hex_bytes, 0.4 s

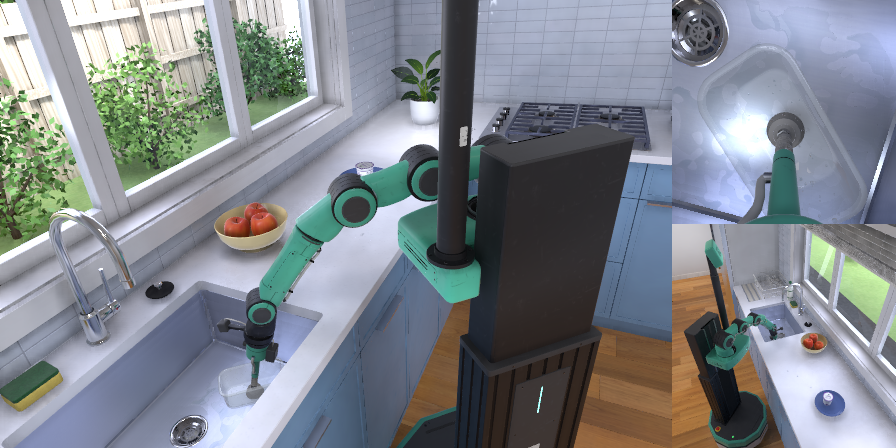R -287 914 822, -23 97 -3, 19 7 98, 0. Camera 1632, -4 48 88, 100 9 0

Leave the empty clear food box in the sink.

7F180482B800800800FFF
